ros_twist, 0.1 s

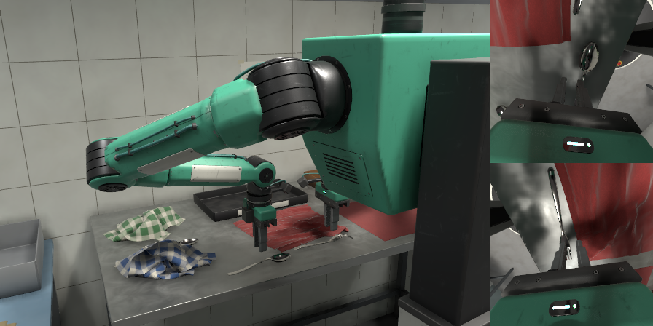R 373 -126 50, -1 -1 -100, 99 -12 0, 20. L 372 122 50, 1 -1 -100, -100 8 -1, 20. Base. Camera -508 642 567, 85 -46 -27, -48 -87 -3

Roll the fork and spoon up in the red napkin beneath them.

right_twist: {linear: {x: -0.020, y: 0.131, z: -0.004}, angular: {x: -0.01, y: 0.00, z: -0.03}}
right_gripper: {position: 0.020}
left_twist: {linear: {x: -0.064, y: 0.095, z: 0.000}, angular: {x: 0.00, y: 0.00, z: 0.00}}
left_gripper: {position: 0.020}
cmd_vel: {linear: {x: 0.000, y: 0.000}, angular: {z: 0.00}}
